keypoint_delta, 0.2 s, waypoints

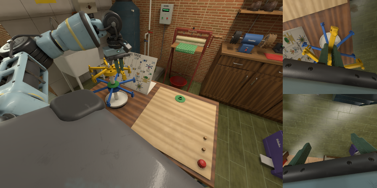R 517 227 -85, 0 100 1, 15 -1 99, 110. L -111 281 476, 1 100 0, -85 1 -53, 11. Base. Head 39 44. Camera 1424, 0 69 72, 100 0 0

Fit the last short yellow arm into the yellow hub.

R500500500 L462488512509501507491501494 E500500
